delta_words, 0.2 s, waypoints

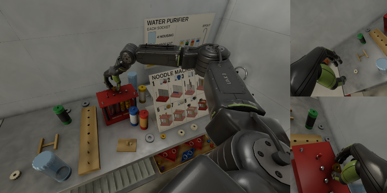R -161 414 506, 0 100 0, -91 0 42, 28, tips 15 25 124, 24 68 125, 6 69 125, -10 40 66, -22 39 59. L -443 224 86, 0 100 1, 45 1 -89, 35, tips 15 -22 124, 24 -72 126, 6 -72 125, -10 -40 66, -21 -39 60. Base. Head -37 43. Camera 1405, 0 69 73, 100 0 0

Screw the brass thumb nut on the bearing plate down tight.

R away 1 ccw 19 close 1t500500500i500500500m500500500r500500500l500500500 L right 0t500500500i500500500m500500500r500500499l500500500 B500500500 E501500
